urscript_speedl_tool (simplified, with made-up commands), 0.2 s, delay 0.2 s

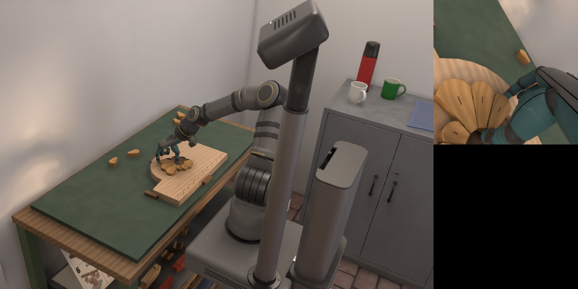R -121 891 1290, 0 100 0, -100 0 5, 33, tips 13 7 104, 13 68 106, 5 38 54. Base. Camera 948, 4 53 85, 100 -7 0

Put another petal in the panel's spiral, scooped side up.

speedl(in_tool([0.000, 0.000, -0.020, 0.00, 0.00, 0.00]), a=5)
rq_move(131)
set_thumb([0.000, -0.015, 0.000])
set_index([0.000, 0.024, 0.000])
set_middle([0.000, 0.002, 0.007])
set_base([0.000, 0.000, 0.00])
